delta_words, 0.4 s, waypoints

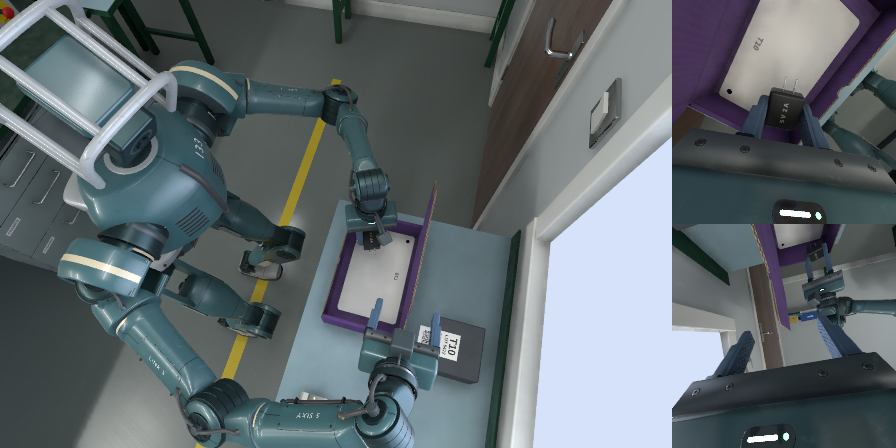R 76 697 141, 24 54 81, -96 1 28, 86. L 28 918 369, 2 99 -16, -100 0 -7, 41. Base. Camera 1024, -6 91 41, 100 6 0

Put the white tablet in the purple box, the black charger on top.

R right 6 down 5 near 3 tipaway 0 L left 1 down 37 near 7 tipaway 0 close 10 B500500500
